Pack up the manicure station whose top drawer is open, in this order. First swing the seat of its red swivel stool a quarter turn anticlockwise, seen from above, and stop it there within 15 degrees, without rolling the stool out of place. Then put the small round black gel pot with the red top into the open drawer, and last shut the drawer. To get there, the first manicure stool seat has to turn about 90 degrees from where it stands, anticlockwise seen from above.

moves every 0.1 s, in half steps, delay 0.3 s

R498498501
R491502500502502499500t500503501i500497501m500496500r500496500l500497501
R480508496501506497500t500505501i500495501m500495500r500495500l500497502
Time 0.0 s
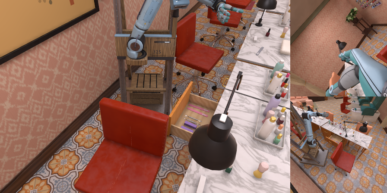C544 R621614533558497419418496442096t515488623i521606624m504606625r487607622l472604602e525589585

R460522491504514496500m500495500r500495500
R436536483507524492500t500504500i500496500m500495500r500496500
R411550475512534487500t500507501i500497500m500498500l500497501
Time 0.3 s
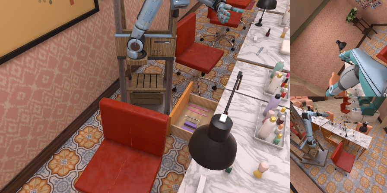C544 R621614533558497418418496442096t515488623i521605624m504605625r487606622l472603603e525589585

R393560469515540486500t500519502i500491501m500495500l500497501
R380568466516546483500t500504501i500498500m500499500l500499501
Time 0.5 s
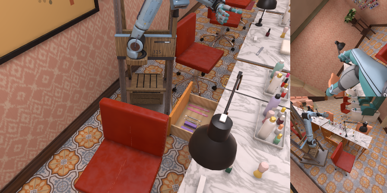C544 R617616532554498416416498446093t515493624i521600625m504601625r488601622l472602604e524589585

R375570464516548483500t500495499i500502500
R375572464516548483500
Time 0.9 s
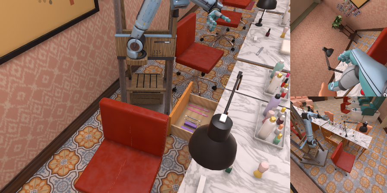C544 R602625527537501407407508463075t515505626i521594626m504597625r488599622l472599605e523588584

R371570461519548484500
R373570460516548483500
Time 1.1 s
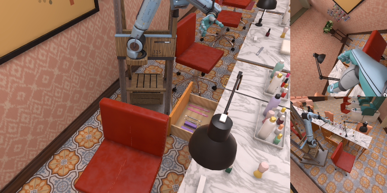C544 R591631524524503403404514477086t515497625i521598626m504598625r488599622l472599605e521587583

R373570460516548483500
R376570461518548482500
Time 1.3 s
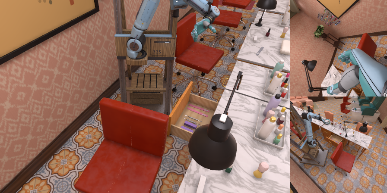C544 R580638520511508401402519491088t515496624i521598626m504598625r488599622l472599605e520587581

R373570460518550482500
R373570460518548482500
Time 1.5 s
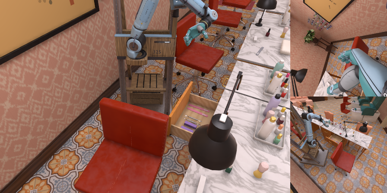C544 R566646516494513401404525509088t515496624i521598626m504598625r488599622l472599605e517586579

R372570459519548484500
R374570458519548484500
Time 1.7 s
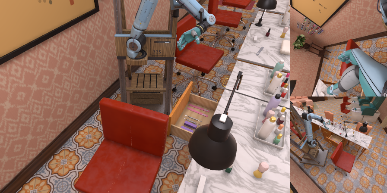C544 R555652513481519404407529524088t515496624i521598626m504598625r488599622l472599605e515586577

R374570458518548482500e488500472
R372570459516548483500
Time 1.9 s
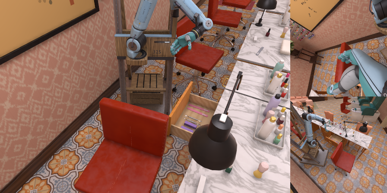C544 R544658509469525408413532538088t515496624i521598626m504598625r488599622l472599605e513585574

R372568459516546483500
R371570457516548483500
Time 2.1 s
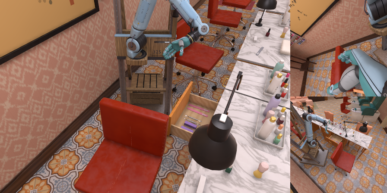C544 R535663507461530413419533548088t515496624i521598626m504598625r488599622l472599605e512585573

R371570457518548482500
R370570455518548482500
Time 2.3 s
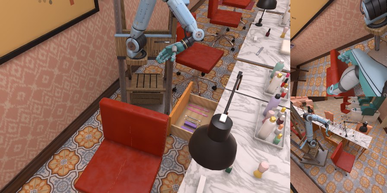C544 R524669503451536421428535560088t515496624i521598626m504598625r488599622l472599605e511585570

R370570455518546482500
R370568455516546483500
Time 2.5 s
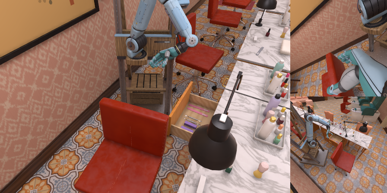C544 R510677499440543433442534574088t515496624i521598626m504598625r488599622l472599605e511587564

R370570455516546483500
R369570456516546483500
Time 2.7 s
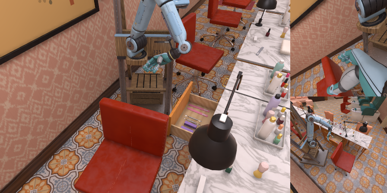C544 R502682496435548441452533581088t515496624i521598626m504598625r488599622l472599605e510587561

R369570456516546483500
R368570454516546483500
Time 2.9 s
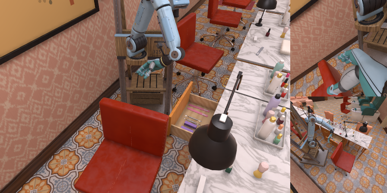C544 R491688492431554453465531588088t515496624i521598626m504598625r488599622l472599605e510589554

R366570455516546483500e460566379
R374566458514544484500e438568384
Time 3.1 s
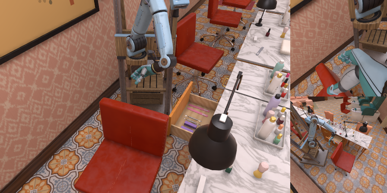C544 R480695489428560465479528594088t515496624i521598626m504598625r488599622l472599605e509592546

R383560462513540487500e407564394
R407548470512532487500e396552418
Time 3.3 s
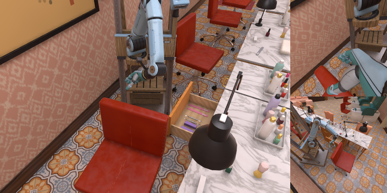C544 R466702485427566482497523597088t515496624i521598626m504598625r488599622l472599605e505600531

R431536478509522491500e407540443
R461520488504514494500e436524469
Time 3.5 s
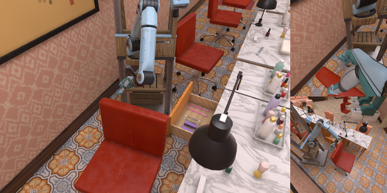C544 R458707482428569492507520598088t515496624i521598626m504598625r488599622l472599605e502603526

R480508496
hold
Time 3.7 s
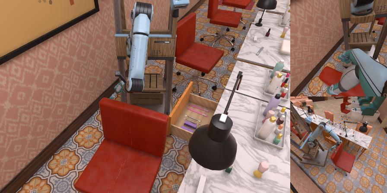C544 R449712479430572502519515597088t515496624i521598626m504598625r488599622l472599605e493608518

hold
hold
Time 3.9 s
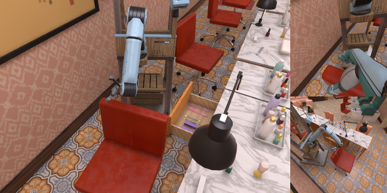C544 R444715478432573507524513596088t515496624i521598626m504598625r488599622l472599605e486611514

hold
hold
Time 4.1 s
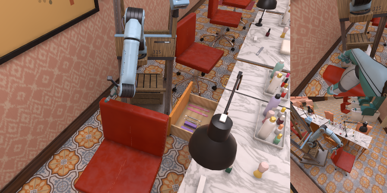C544 R444715478433573508525513596088t515496624i521598626m504598625r488599622l472599605e485611514

hold
R504496503
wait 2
R501496502
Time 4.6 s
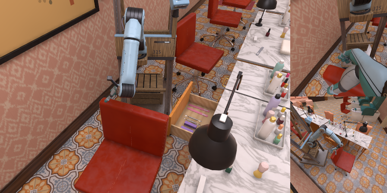C544 R444715478432573508525513596088t515496624i521598626m504598625r488599622l472599605e485611514

hold
hold
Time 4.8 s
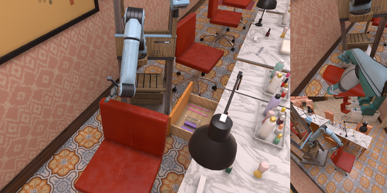C544 R444715478432573507525513596088t515496624i521598626m504598625r488599622l472599605e485610514

R499500503t500501500l500502499
R499512503r500498500l500499500e487506493
R501528502t500508501i500497500m500498500l500498501e478514487
R502550504t500501500i500499500m500499500r500499500l500501500e479524475
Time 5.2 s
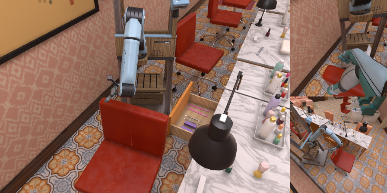C544 R444714478432573507525513596088t515496624i521598626m504598625r488599622l472599605e485610514

R504564503t500504500i500499500m500499500r500499500l500500501e475534468
R502568504t500497500l500498501e472536467
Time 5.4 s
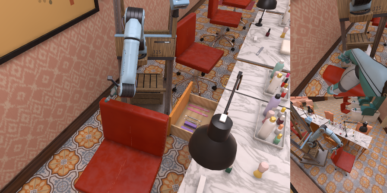C544 R444715478432573507525513596087t515496624i521598626m504598625r488599622l472600605e485611514

R501562502t500498500e476536470
R501548502500500500500e486528476
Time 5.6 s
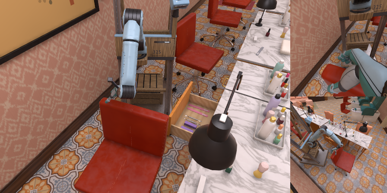C544 R444719478432573508525513596082t515500625i521596626m504597625r488598622l472599605e483612512

R501532502
R501518502
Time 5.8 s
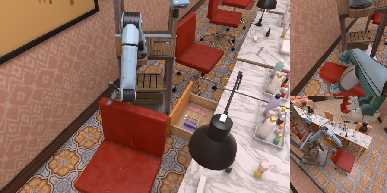C544 R444725478432573508525513596082t515500625i521597626m504597625r488597622l472598605e481615509

hold
hold
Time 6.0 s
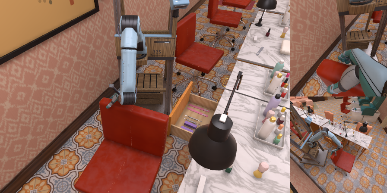C544 R444730478432573508525513596084t515498625i521597626m504597625r488597622l472597606e479618507

Rt500501500m500498500r500498500
Rt500504500i500496500m500495500r500495500l501497501
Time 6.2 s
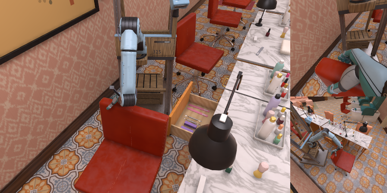C544 R444732478432573508525513596084t515498625i521597626m504597625r488597622l472597606e479619506

Rm500495500r500495500
Rt500503500i500496500m500495500r500495500
Rt500503500i500497500m500495500r500495500l500498501
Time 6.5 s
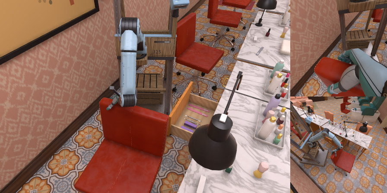C544 R444732478432573508525513596084t515498625i521597626m504597625r488597622l472597606e479620506

Rt500503500i500496500m500495500r500495500l500495502
Rt500503500m500495500r500495500l500492502
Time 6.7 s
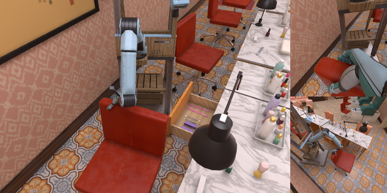C544 R444732478432573508525513596077t515501625i521593626m504593625r488593622l473595607e479620506

Rt500503500i500496500m500495500r500495500l500496501
Rt500503500i500496500m499500500r500495500
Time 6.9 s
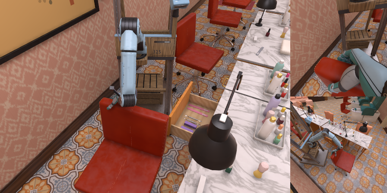C544 R444732478432573508525513596074t515502625i521592626m504590625r488590622l473594607e479620506

Rt500503500m500501500r499500500l500502500
Rt500503500i500502500r500501500
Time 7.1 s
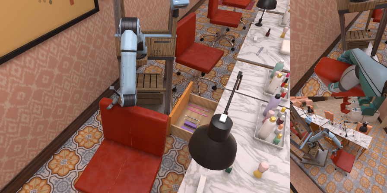C544 R444732478432573508525513596069t515504625i521589626m504587625r488587622l473590609e479620506

Rt500503500i500502500
Rt500504500
Ri500501500l500499500
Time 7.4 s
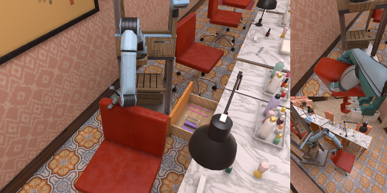C544 R444732478432573508525513596066t515507625i521588626m504587625r487585622l473589609e479620506

Rt501516499i500492500m500495500r500498500
Rt502534493i500482499m500490498r500496500l500498501
R498498501t504548485i499475497m500486497r500493500l500498501
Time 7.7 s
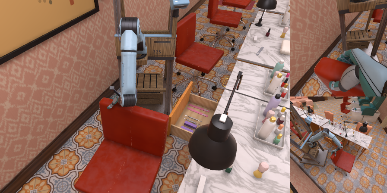C544 R444732478432573508524513596065t515509625i521589626m504588625r488586622l473591609e479619506

R494498501500498500500m500488498
R487498500500494500500t504548484i499473496m500484497r500493499l500497501
R474498497500486500500
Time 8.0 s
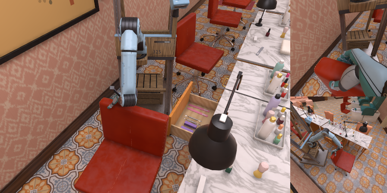C544 R444732478432573507524513596060t516511625i521586626m504586625r488585622l473590609e479619506

R458498492498478501500
R439498486498470501500t503548484
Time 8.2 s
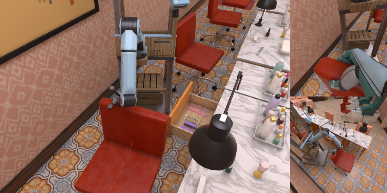C544 R444732478432573506522512597059t516512625i521586625m504586625r487584622l473590609e479619506

R425498479498462501500
R413498469497456499500
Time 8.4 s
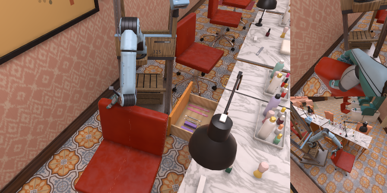C544 R442732478432573504519512597059t516512625i520586625m503586625r487584621l473589609e479619506

R407498461497452499500
R402498451497450499500
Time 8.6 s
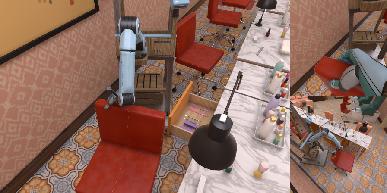C544 R435732476432573496507512599059t517512625i520587625m503586625r487584621l473589609e477618507

R403498443498450501500t501547484r501493500
R405498435498448501500
